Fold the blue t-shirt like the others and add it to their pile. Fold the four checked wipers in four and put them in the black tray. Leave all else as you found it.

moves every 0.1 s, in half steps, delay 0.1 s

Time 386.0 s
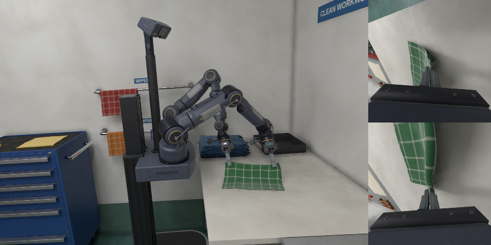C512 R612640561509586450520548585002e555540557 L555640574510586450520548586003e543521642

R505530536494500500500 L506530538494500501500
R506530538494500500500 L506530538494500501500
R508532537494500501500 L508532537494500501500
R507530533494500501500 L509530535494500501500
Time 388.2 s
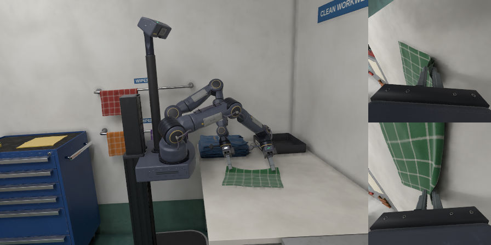C512 R615650572508582444519554582025e557556569 L558650585508582444520554582026e549536661

R496494493 L496494493
hold
R498478507 L498478507
R493442522e494474501 L495444522
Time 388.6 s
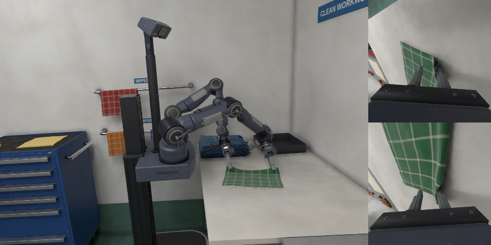C512 R615649571508582444519554582035e557555568 L557649584508582444519554582035e549535660

R493428529502496501500 L493430529501502498500
R494446518505492503500 L496444524503508497500
R499468504508484506500 L505464513509518494503
R502482493511478512500 L517476510512526491500
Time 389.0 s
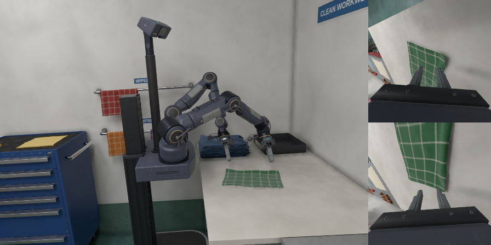C512 R614636576510584447512552585035e554546566 L557636590507584446526551582035e540523665

R501488489509480510500 L516484506512524491500
R500494492505490505500
hold
hold
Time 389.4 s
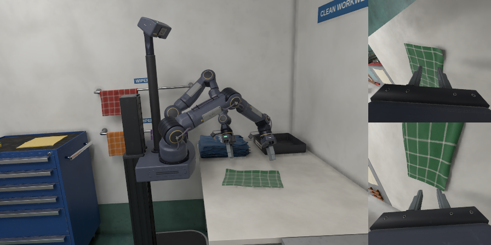C512 R614635574510587452502548588035e555543562 L559634591505586450536545581038e538521664

hold
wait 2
R499496490505488505503 L517494502507514494500
R503492479511476512504 L536488505512528489503
R506490467514472513500 L549486506515532488500
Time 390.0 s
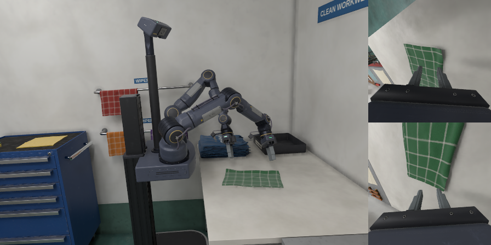C512 R615634573511588454496546589035e555540558 L562633591504588452543542580038e538521663

R505492464516472514506 L553488507515530488504
R505494462516472514500 L557490506515530488500
R503496462514472513500 L559492503515532488505
R503496462514472513500 L561492503515532486500
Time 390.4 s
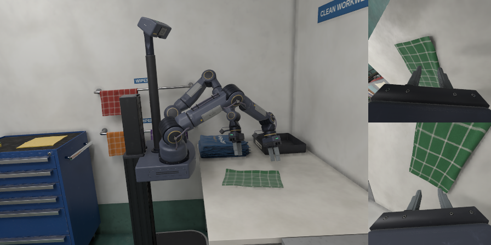C512 R616633565509594467472535590041e555537546 L574631593502592461564529571043e541522660

R501496465514472513503 L559494503515532486500
R500496467516472513500 L557496504517530487500
R498498469516472513500 L552498501515530488500
R496500470513470511500 L547500498512532491500
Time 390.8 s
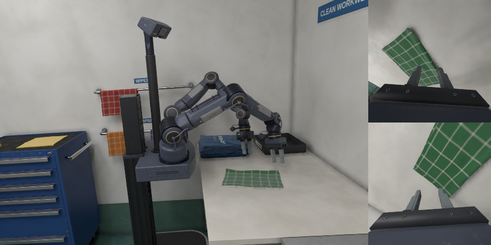C512 R617633558506598479451521584044e555537534 L587630594502596472581514556043e545526655

R495502472512468507500 L544502495507534496500
R495504472512466505500 L542504487506534499500
R493506473512466505500 L543508481508536498500
R491508473512466505500 L542512471508536498500
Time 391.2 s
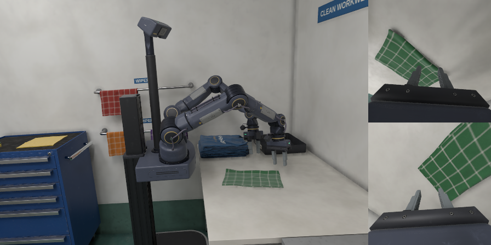C512 R617633553504599488433512573044e554537526 L596631592499597477592510537043e549532653

R491510473512466505500 L541514469508534498500
R489512472514464505500e495522450 L542516462506536499500
R487514474514464505500e495526450 L543518458506536499500
R485516475512466505500 L542520456508534498500
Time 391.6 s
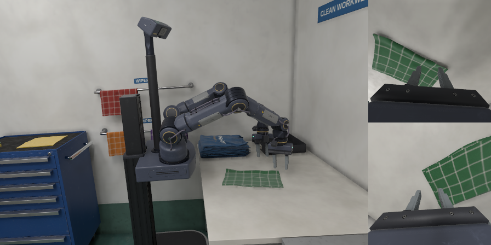C512 R615636546502600499414502551044e552540513 L607635584494598484599508508043e557547639

R483518475512468505500 L542522454507534496500
R486516477512470505500 L539522457505530497500
R487512481509474504500 L534518462506526499500
R488510485507478504500 L525516469504522499500
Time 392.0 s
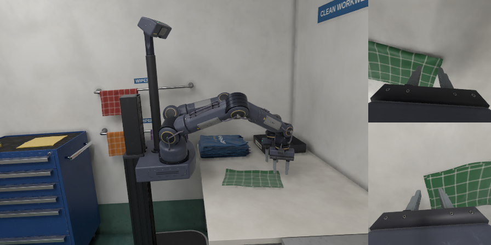C512 R612640541498600507405496532044e551544507 L615639576492599490599507487043e558558626

R492506492 L512510482501512498500
hold
hold
hold
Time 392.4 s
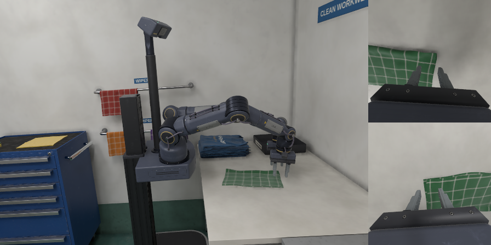C512 R611641539495599510403493522044e550546504 L619642571491599493597507477043e557569615

hold
hold
R497498503 L497496503
L495496503
hold
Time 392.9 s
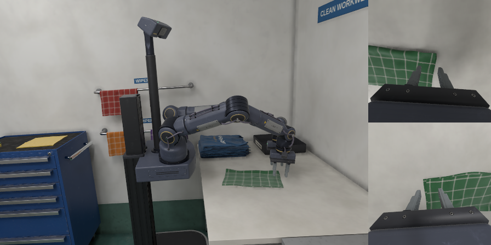C512 R611642539495599510403493523044e550546504 L618641571492599492597506477043e557568616

hold
R499502502 L497500503
R499514502500498500500 L499514504
R500526502 L499528504
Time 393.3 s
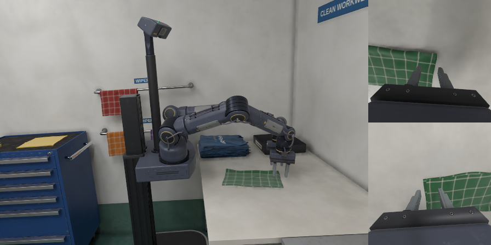C512 R611643539495599510403493522044e551547505 L619643572492599492597506477043e557569616

R502532501 L499534504
R502534501500500498497 L501534506502500500500
R502534501 L501534506
R500532502 L499532502
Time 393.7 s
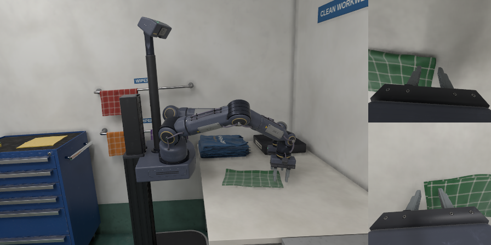C512 R612650539495599510403493522044e553552505 L620650572491599493597507477043e556577612

R500518502500500500500 L497518503e487548472
R499504502
L495500505500500500500
hold
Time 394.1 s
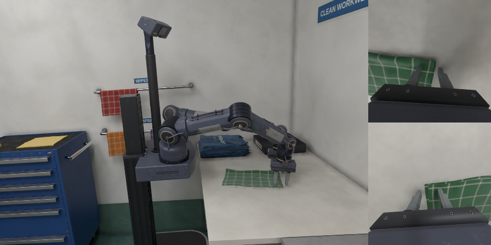C512 R612653539495599510403493522041e554553506 L620653572491599493597507477043e554583609

hold
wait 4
L495496503
hold
hold
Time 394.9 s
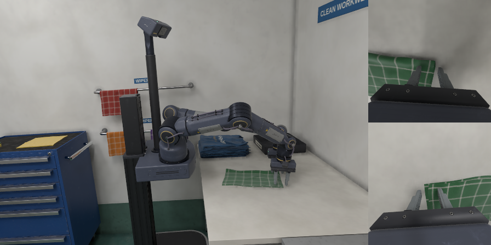C512 R612653539495599510403493522041e554553506 L620653572491599493597507477043e554583608

hold
R498500500 L495500503
R498502500 L493502504
R499504502 L493504504
R497504503 L495504503
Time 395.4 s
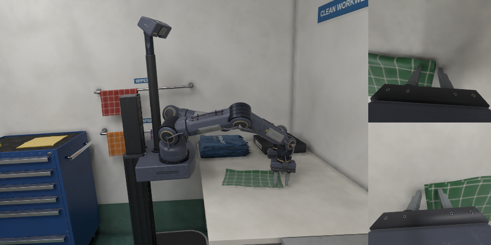C512 R612654539495599510403493522041e554554506 L620654572491599493597507477043e554583609

R497504503 L495504503
R497506503 L494504501
R499506502 L495504503
R499506502 L495504503
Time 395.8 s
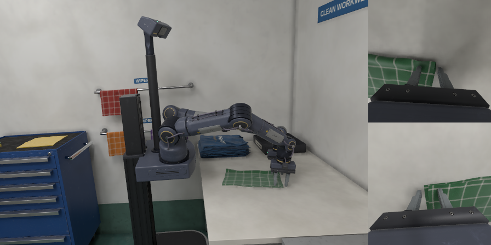C512 R612655539496599510403493522041e554554506 L619655572491599493597507477043e554584609

L495506503
hold
R497504503500500502495 L493506504500500502494
R495504503
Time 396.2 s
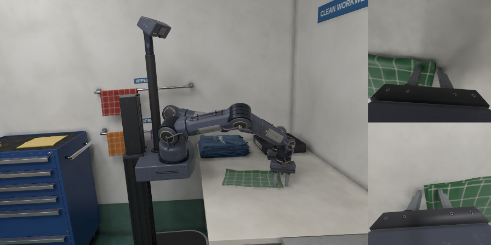C512 R612655539496599510403494522041e554554506 L619655572492599493597506477042e554584608

R493504504500500500489 L489506505500500502488
R489504505 L487506505
R486504503500500502493 L483504504500500502490
R486502503 L481504505
